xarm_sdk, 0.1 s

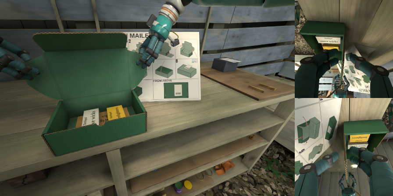R 598 -154 961, 4 57 -82, -100 3 -3, 23, tips 0 -20 145, 12 20 146, -12 20 146. L 597 152 962, 3 -58 -82, 100 2 3, 23, tips 0 21 145, 12 -20 146, -12 -19 147. Base. Head -20 30. Camera 193 -31 1058, 81 -30 -50, -34 -94 0
right.set_servo_cartesian([598.4, -153.7, 961.1, -178.1, 35.0, -90.3])
right.set_gripper_position(153)
right.move_thumb(0.0, -19.9, 144.9)
right.move_index(11.5, 19.8, 146.1)
right.move_middle(-11.5, 20.1, 146.2)
left.set_servo_cartesian([597.0, 151.5, 961.8, 178.1, 35.3, 89.9])
left.set_gripper_position(154)
left.move_thumb(0.0, 20.7, 144.8)
left.move_index(11.5, -19.6, 146.2)
left.move_middle(-11.5, -18.9, 146.6)
base.move(0.0, 0.0, 0.0)
head.move(-20.0, 30.1)

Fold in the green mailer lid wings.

right.set_servo_cartesian([597.9, -152.2, 961.5, -178.0, 35.1, -90.3])
right.set_gripper_position(93)
right.move_thumb(0.0, -16.6, 144.3)
right.move_index(11.5, 16.2, 145.2)
right.move_middle(-11.5, 16.5, 145.2)
left.set_servo_cartesian([596.6, 151.5, 961.3, 178.0, 35.3, 89.9])
left.set_gripper_position(156)
left.move_thumb(0.0, 20.7, 145.8)
left.move_index(11.5, -19.9, 147.1)
left.move_middle(-11.5, -19.8, 146.5)
